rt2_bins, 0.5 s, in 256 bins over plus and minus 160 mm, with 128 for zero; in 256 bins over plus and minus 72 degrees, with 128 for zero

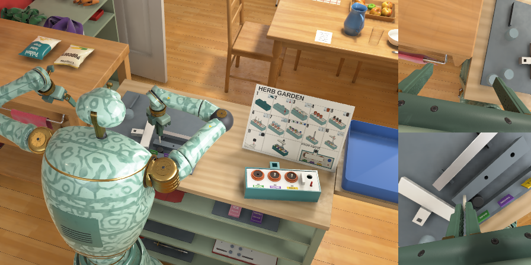R 442 -78 97, 0 0 -100, -49 -87 0, 6. L 362 332 227, 44 -1 -90, 0 -100 1, 110. Base. Camera -709 -620 1391, 67 21 -72, 31 -95 2

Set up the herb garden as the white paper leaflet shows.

0 127 125 152 128 128 128 255 128 128 128 128 128 128 0 128 128 128
